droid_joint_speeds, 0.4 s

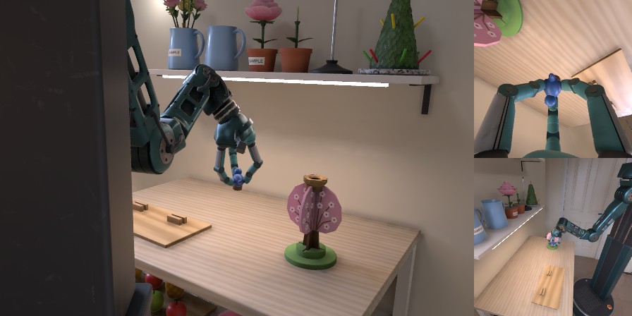R joints 21 22 98 -41 -103 -99, 484 -231 1020, 24 -9 -97, 38 92 1, 25, tips 0 -23 152, 18 10 152, -17 10 151. Torso joints 811. Base. Camera -442 -185 1273, 97 -5 -22, -4 -100 2

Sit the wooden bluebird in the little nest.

[0.53, 0.15, 0.21, 0.20, 0.03, -0.61, 0.93, 0.000, -0.002, 0.000, 0.003, 0.000, 0.000, -0.003, 0.000, 0.000, 0.000, 0.000, 0.000, 0.000]
